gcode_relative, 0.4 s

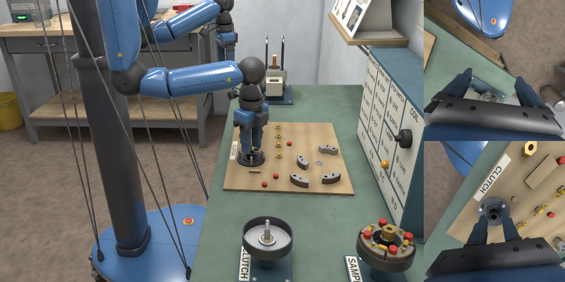R 383 -176 54, 0 0 -100, 62 78 0, 34. L 259 284 154, 0 0 -100, -44 90 0, 94. Base. Camera 438 -1113 593, -15 86 -48, 99 15 -5

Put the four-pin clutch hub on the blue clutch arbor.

T1 G91 G1 X-0.6 Y0.0 Z-18.0
